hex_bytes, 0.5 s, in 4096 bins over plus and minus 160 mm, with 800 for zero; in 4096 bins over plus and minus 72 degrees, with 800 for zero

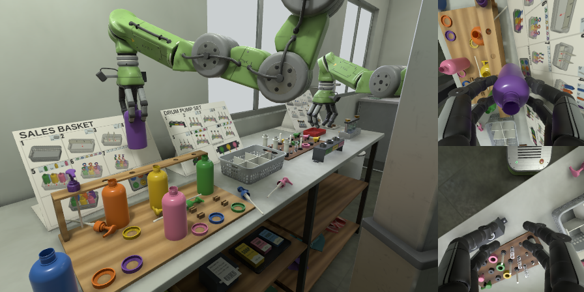R 454 237 1038, 0 100 0, -97 0 -23, 41, tips 18 -29 147, 18 28 147, -18 28 147, -18 -28 147. L -266 144 739, 1 100 -1, -57 1 82, 43, tips 19 29 146, 18 -30 146, -18 -30 146, -18 29 146. Base. Camera 1276, 0 31 95, 100 0 0

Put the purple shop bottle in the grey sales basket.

800800800800800800AC1800800800800800800800800800800800800282A977FF8078029C3C64800800800800800800800800800800800800800800800
